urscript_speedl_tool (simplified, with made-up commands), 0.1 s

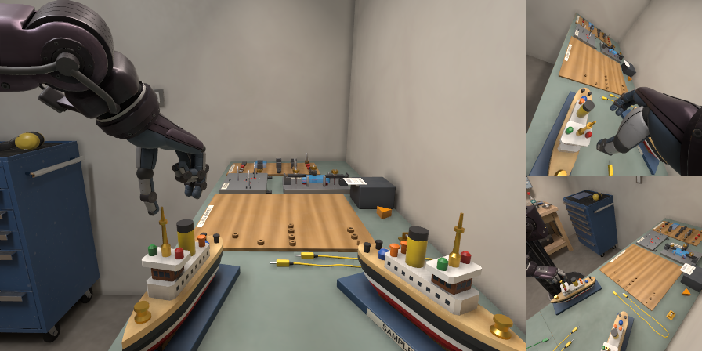R -119 130 384, 1 100 5, 57 -5 82, 51, tips 12 7 105, 20 71 105, 5 71 105, -9 34 55, -18 33 50. Base. Camera 357, 0 26 97, 100 1 0

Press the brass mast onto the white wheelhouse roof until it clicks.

speedl(in_tool([0.011, -0.081, -0.055, 0.02, -0.05, 0.37]), a=5)
rq_move(91)
set_thumb([0.000, 0.000, 0.000])
set_index([0.000, 0.000, 0.000])
set_middle([0.000, 0.000, 0.000])
set_ring([0.000, 0.000, 0.000])
set_little([0.000, 0.000, 0.000])
set_base([0.000, 0.000, 0.00])
